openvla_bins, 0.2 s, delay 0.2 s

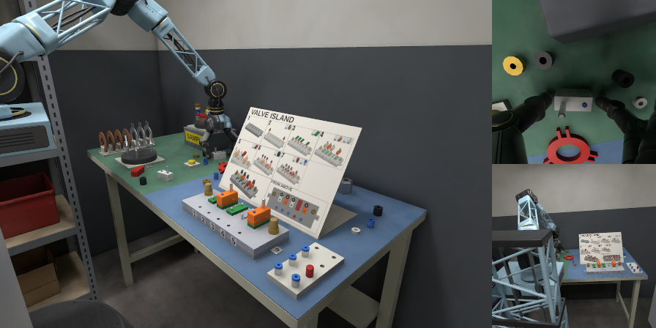R -119 -50 1338, 2 93 36, 90 -17 39, 69, tips 0 -47 175, 30 125 157, 0 45 178, -30 122 159. Base. Camera 443, 0 -94 -35

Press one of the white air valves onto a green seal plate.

128 128 128 128 128 128 94 128 129 128 128 128 128 128 126 128 128 128 128 128 128 128
